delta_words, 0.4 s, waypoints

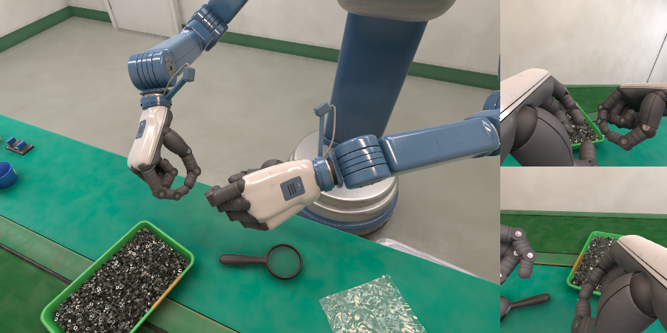R -156 523 401, 49 82 -30, -55 3 -83, 0, tips 24 55 155, 27 74 156, 9 64 89, -14 61 80, -31 59 73. L -75 482 381, -73 55 40, 61 28 74, 15, tips 24 -41 155, 25 -92 157, 9 -62 105, -14 -57 94, -31 -56 85. Camera 652, -3 74 67, 100 3 0

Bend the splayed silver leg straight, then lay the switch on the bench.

R left 1 up 5 tipnear 4 ccw 5 tipright 4 open 1t502513493i502490494m500500500r499500500l500500501 L left 40 down 22 away 18 tipaway 0t500501500i500500500m500500500r500500499l500500500
